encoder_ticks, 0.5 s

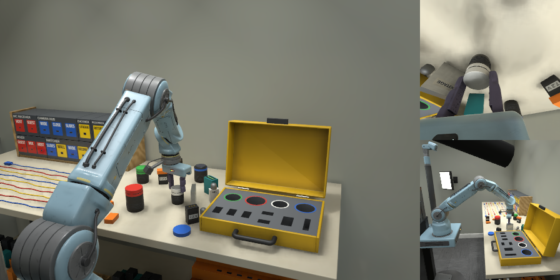R joints 2 49 18 82 -34 61 21, 652 88 59, 0 -2 -100, 27 96 -1, 43. Torso joints 491. Base. Camera -336 -465 544, 89 37 -27, 38 -93 -2
2065,2605,2249,2979,1656,2741,2283,43,491,0,0,2048

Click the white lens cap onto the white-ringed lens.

2072,2599,2254,2984,1664,2739,2277,54,490,0,0,2048
